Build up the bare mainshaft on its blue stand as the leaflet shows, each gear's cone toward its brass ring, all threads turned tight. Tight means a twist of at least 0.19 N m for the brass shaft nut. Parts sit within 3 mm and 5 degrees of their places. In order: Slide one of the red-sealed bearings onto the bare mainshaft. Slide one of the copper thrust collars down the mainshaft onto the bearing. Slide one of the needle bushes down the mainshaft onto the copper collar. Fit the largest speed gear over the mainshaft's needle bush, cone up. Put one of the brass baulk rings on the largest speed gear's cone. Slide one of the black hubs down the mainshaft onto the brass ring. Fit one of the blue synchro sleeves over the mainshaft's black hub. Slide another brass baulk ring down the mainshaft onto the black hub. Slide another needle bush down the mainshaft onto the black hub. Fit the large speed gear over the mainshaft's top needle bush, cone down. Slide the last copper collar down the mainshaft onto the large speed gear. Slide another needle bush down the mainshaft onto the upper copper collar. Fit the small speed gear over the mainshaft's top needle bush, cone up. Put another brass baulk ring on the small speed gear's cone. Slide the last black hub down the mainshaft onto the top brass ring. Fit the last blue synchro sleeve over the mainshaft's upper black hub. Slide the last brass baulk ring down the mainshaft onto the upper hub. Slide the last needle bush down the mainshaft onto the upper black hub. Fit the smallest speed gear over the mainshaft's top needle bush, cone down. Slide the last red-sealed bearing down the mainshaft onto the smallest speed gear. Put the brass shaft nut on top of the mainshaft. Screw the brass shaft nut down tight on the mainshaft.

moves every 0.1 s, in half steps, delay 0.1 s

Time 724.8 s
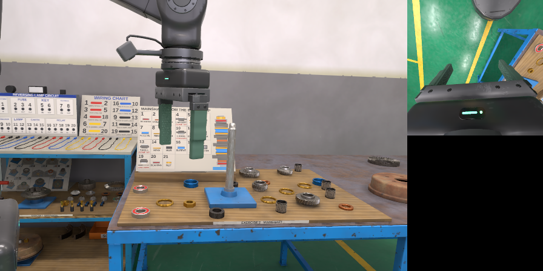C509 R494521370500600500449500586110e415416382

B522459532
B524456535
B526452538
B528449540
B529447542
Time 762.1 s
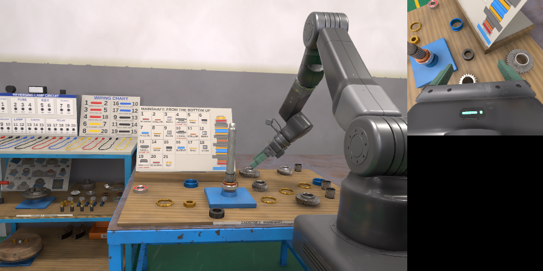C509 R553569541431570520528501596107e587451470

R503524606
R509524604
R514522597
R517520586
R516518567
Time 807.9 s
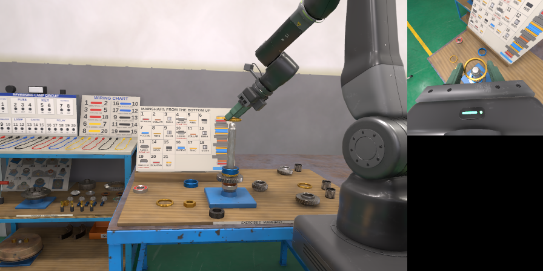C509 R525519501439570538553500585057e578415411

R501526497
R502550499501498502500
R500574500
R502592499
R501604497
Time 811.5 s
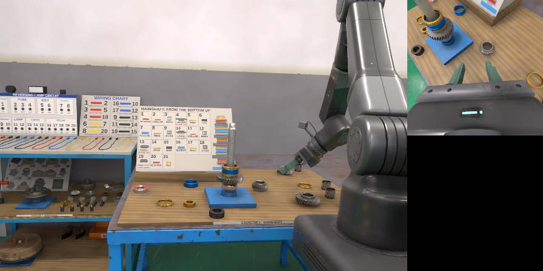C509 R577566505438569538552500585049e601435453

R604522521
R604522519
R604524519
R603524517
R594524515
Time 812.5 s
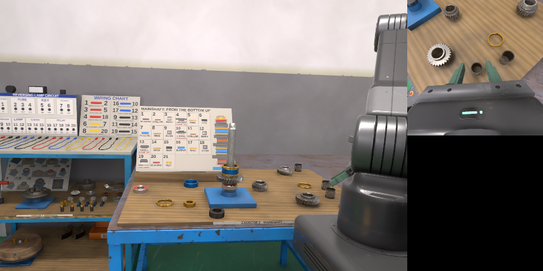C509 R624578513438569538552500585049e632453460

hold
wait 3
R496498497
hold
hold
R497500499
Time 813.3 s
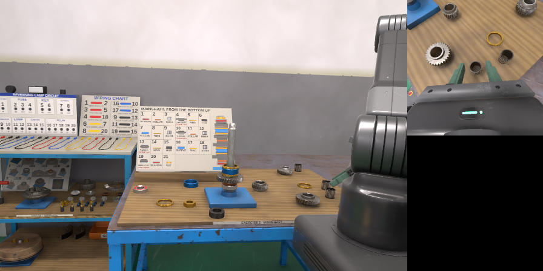C509 R624578513438569538552500585049e632453460

hold
hold
R494512501
R487526505499500498500
R487532505
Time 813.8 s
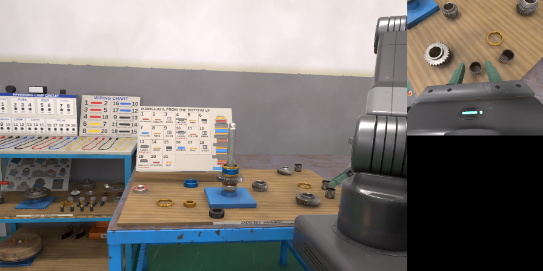C509 R623580514439569538552500585049e632454461

R490530503
R496524500
R497514499
hold
hold
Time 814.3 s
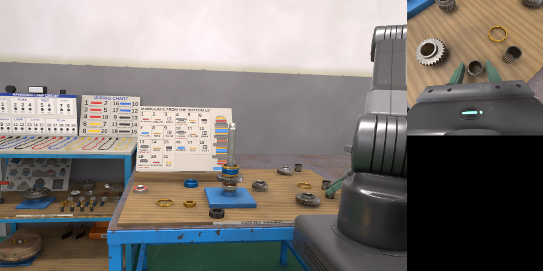C509 R622587515439570537552500585049e632459465

R499498498500500500474
hold
hold
hold
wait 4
R489474497
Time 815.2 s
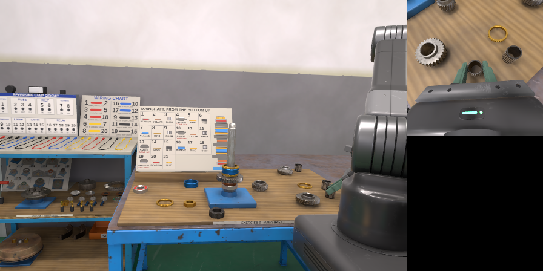C509 R622587515439570537552500585035e633459465

R478446496
R459426492
R441422489
R427422487
R420424487
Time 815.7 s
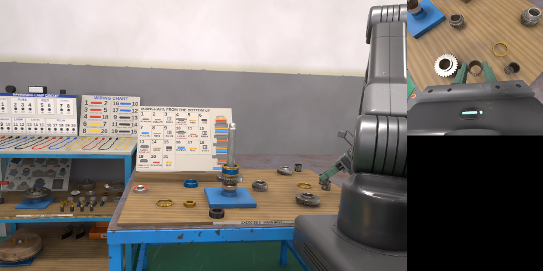C509 R612571513439570537552500585035e624447459

R418428487
R415430487
R414430485
R414430485
R414432485
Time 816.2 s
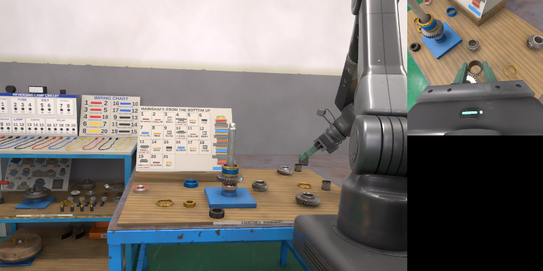C509 R590553510439570537552500585035e607431447

R413434486
R413434486
R413434486
R413434486
R413436486
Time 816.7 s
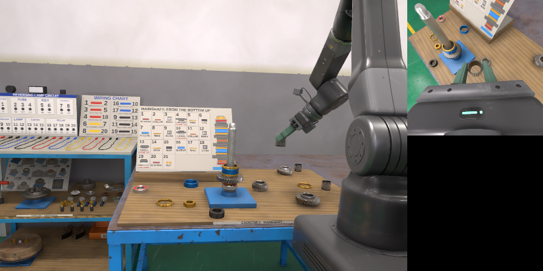C509 R567536507439570537552500585035e592421430

R412438484
R410440485
R408442486
R408446486
R413458486
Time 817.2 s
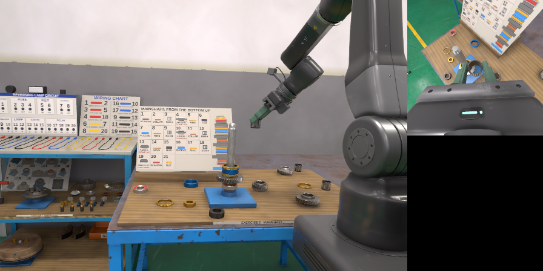C509 R540519503439570537552500585035e583414412

R420470487
R433486489
R450498491
R472502495501500502500
hold
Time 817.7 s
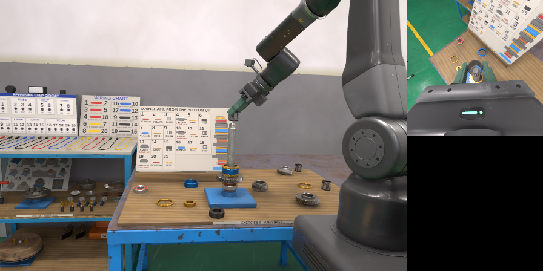C509 R525516501439570537552500585035e579414409

hold
hold
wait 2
R504498498
hold
R504500498
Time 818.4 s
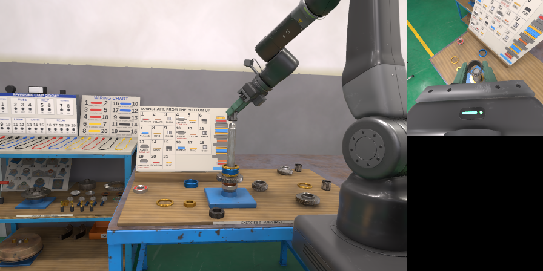C509 R524515501439570538552500585035e579414409

hold
hold
R502498499
R502506499
R502524499
R502538499
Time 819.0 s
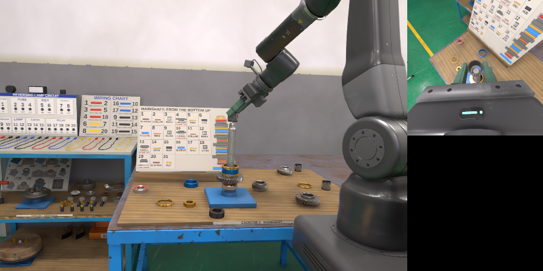C509 R525517501439570538552500585035e579414410

R502542499
R501548497
R501562497
R502578499
R502590499
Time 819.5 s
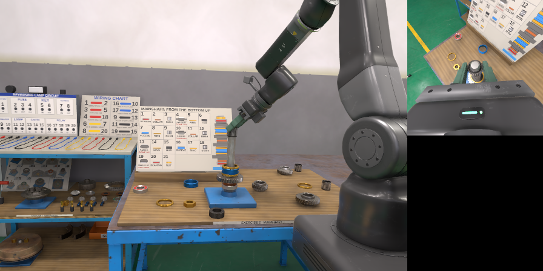C509 R525534501439570538552500585035e575418422

R502592499
R501584497
R501568497
R501550497
R504534498
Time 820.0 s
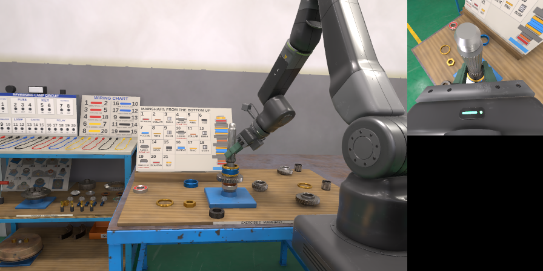C509 R525553501439570538552500585035e571426438

R504518498
R501508497
hold
hold
R501500497500500500514
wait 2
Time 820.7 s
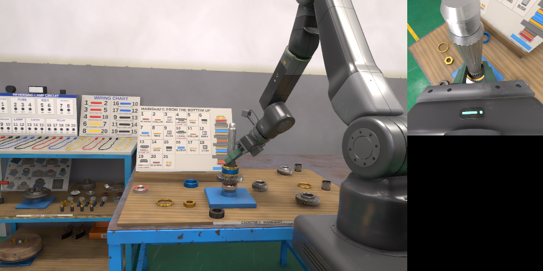C509 R525557501439569538552500585035e571429443

hold
hold
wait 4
R499498498
hold
hold
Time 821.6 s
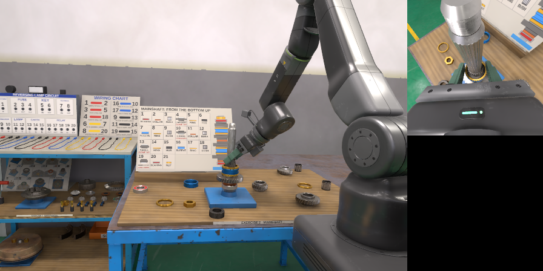C509 R525557501439569538552500585049e571429443

hold
R524488485
R551478472500500500540
R577476465500500500540
R593484466500500500540
R602502474500500500540
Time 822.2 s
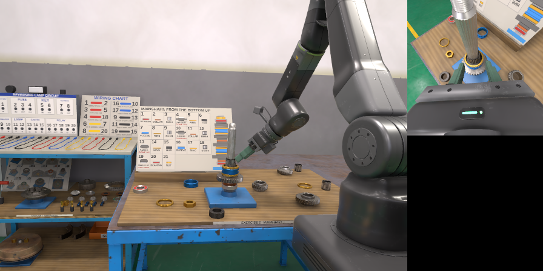C509 R536553495439570538552500585049e577425439

R605518484500500500540
R603536497499500498525
R598546504
R596550509500500500500
R596552509
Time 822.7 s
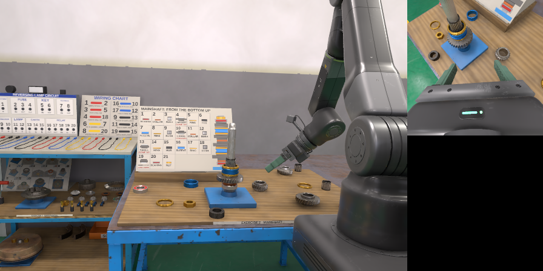C509 R566562494439570538552500585095e596430447

R598550508
R597548507
R590544502
R579538498
R563530498
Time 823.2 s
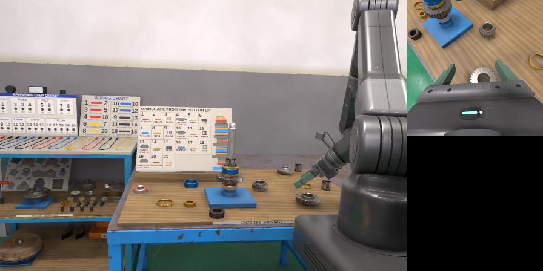C509 R590575496438569538552500585095e615441457

R546524496
R523514497
hold
hold
hold
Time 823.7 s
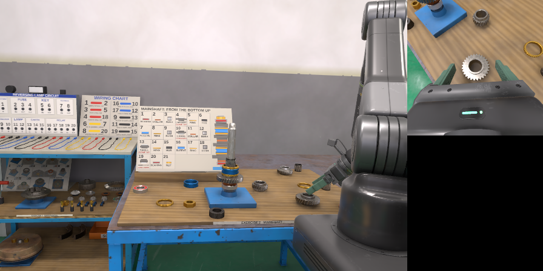C509 R597578495439569538552500585095e621445458

hold
hold
R497500499
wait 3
R490514503
R483530507
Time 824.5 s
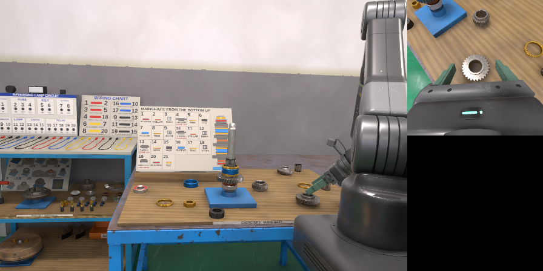C509 R597578495439570538552500585095e620445459

R485538506
R490536503
R496526500
R497516499
R499506498
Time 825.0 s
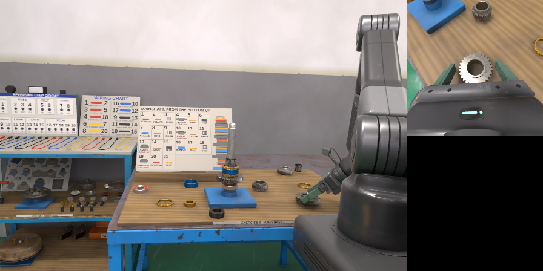C509 R594587497439570537552500585095e621452465

hold
R499500498
R499500498500500500474
hold
hold
hold
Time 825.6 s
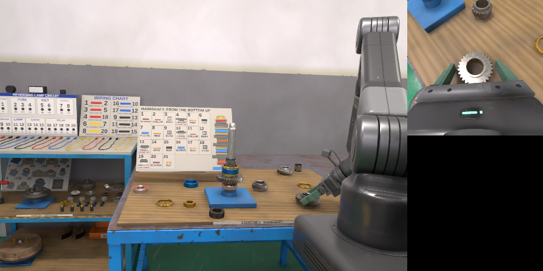C509 R594588497439570537552500585087e622453466

hold
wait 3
R495468498
R490438499
R478410498
R466394500
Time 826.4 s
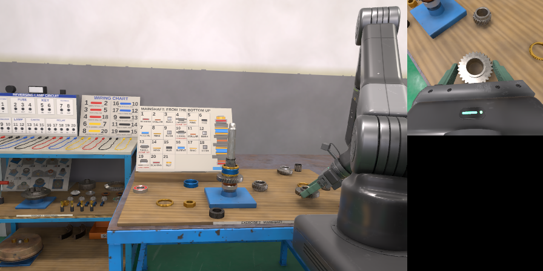C509 R593580497439570537552500585081e619448462

R455388501
R448392501
R442398502
R437400502
R433402502
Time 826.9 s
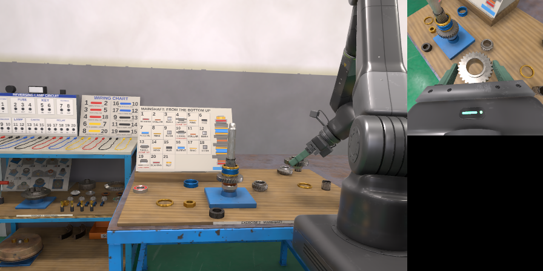C509 R578550498439570537552500585081e599424437

R430404501
R426408502
R424412503
R418418504
R413422504
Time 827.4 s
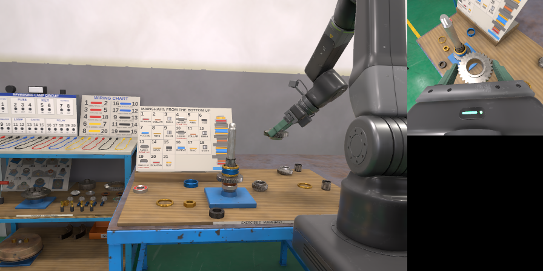C509 R558527499439570537552500585081e588415415

R406432503
R402442503
R402462503
R409480504
R424498503
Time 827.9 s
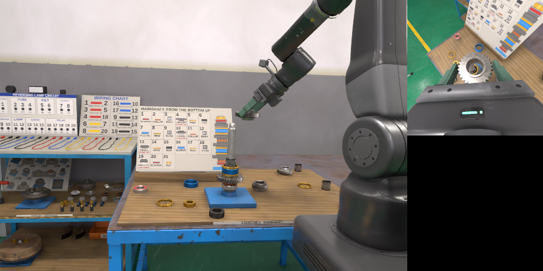C509 R534515500439570537552500585081e583413407

R444508501
R472508499
hold
hold
hold
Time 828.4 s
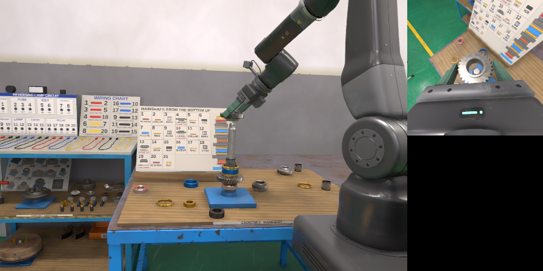C509 R524517501439570537552500585081e579414410

hold
R504496498
R506496499
hold
hold
hold
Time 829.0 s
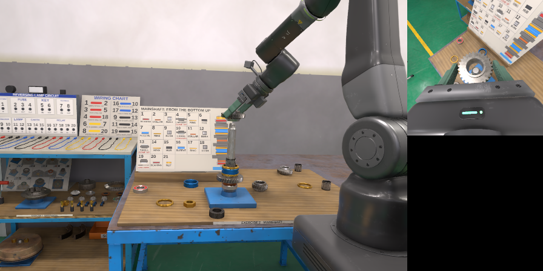C509 R525517501439570537552500585081e579414410

R501516497
R501536497
R502562499
R502576499
R501588497
R503588496
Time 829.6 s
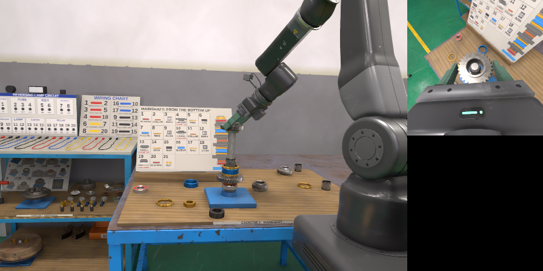C509 R525532501439570538552500585081e575419423

R504576498
R503558496
R503538496
R503524496
R503520496
